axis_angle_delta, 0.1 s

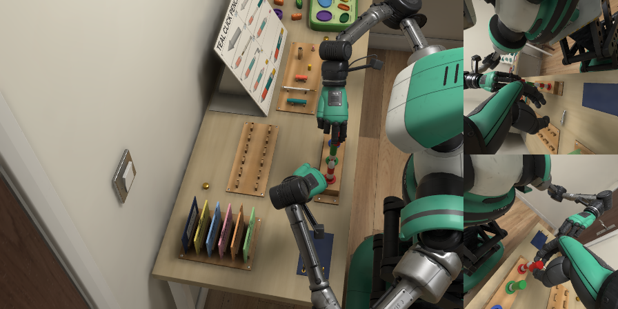R 339 -89 192, -3 4 -100, -11 99 4, 11, tips 15 32 124, 24 58 125, 5 57 125, -10 43 56, -22 42 51. L 406 98 172, 31 -29 -90, 67 74 0, 24, tips 15 -27 125, 23 -66 125, 6 -66 126, -10 -41 66, -22 -39 59. Base. Camera 352 859 1298, 18 -60 -78, -98 -21 -6

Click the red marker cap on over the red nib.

right position: 0.2 2.7 -1.1; rotation: 0.89 -0.06 -0.45 1.1; gripper: 0.0; thumb: 0.2 1.9 -0.6; index: -0.2 -0.9 -0.3; middle: 0.0 -0.9 -0.4; ring: 0.0 0.0 0.0; little: 0.0 0.0 0.0
left position: 0.0 0.0 0.0; thumb: 0.0 0.0 0.0; index: 0.0 0.0 0.0; middle: 0.0 0.0 0.0; ring: 0.0 0.0 0.0; little: 0.0 0.0 0.0
base: 0.0 0.0 0.0
